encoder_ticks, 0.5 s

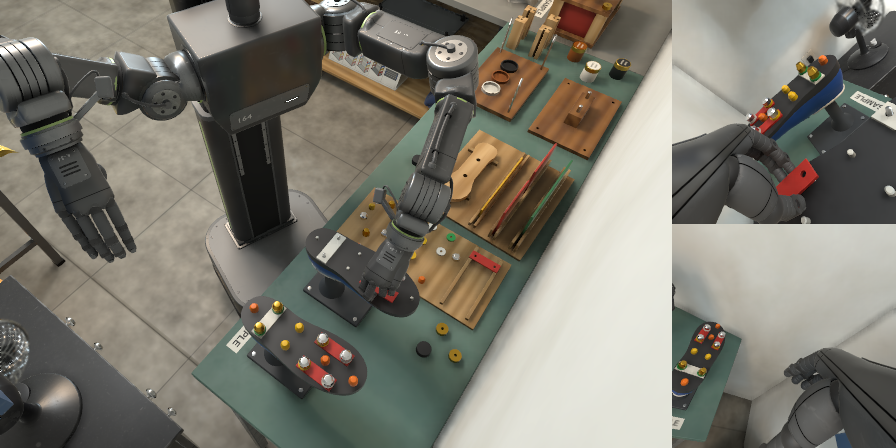R joints 6 122 25 100 -65 76 -158, 433 -368 476, 0 0 -100, 100 0 0, 81, tips 13 -10 103, 18 89 104, 3 90 105, -11 90 102, -24 88 86. L joints 102 18 -106 73 117 -47 -21, 590 -30 204, 0 0 -100, -37 93 0, 20, tips 13 -22 105, 19 -55 106, 6 -54 106, -8 -34 52, -18 -34 47. Torso joints 662. Base. Camera 891 -315 1015, -47 30 -83, 52 85 2
2113,3436,2332,3188,1313,2911,255,81,13,-10,103,18,89,104,3,90,105,-11,90,102,-24,88,86,3206,2254,846,2883,3377,1517,1809,20,13,-22,105,19,-55,106,6,-54,106,-8,-34,52,-18,-34,47,662,0,0,2048

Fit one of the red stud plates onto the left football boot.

2112,3436,2332,3188,1313,2911,255,81,13,-10,103,18,89,104,3,90,105,-11,90,102,-24,88,86,3191,2254,845,2882,3369,1526,1803,19,13,-22,105,19,-55,106,6,-54,106,-8,-34,52,-18,-34,47,662,0,0,2048
